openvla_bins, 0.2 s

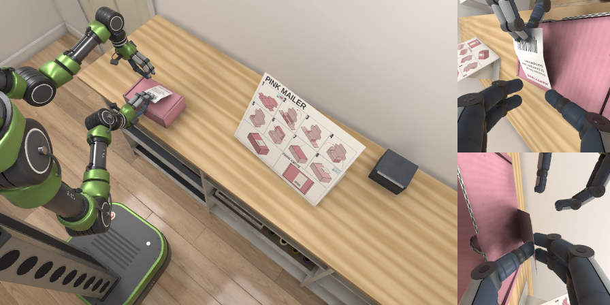R -316 -212 1245, 56 -66 50, 8 -56 -82, 0, tips 0 -6 144, 12 6 146, -12 6 146. L -323 -313 1266, 61 68 41, -57 1 82, 28, tips 0 23 146, 12 -22 146, -12 -22 146. Base. Camera 1117, 0 -47 -88

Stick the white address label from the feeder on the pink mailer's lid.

127 132 132 119 121 132 0 128 128 128 128 128 128 128 128 128 143 138 127 128 128 128 57 128 128 128 128 128 128 128 128 128 128 128 128
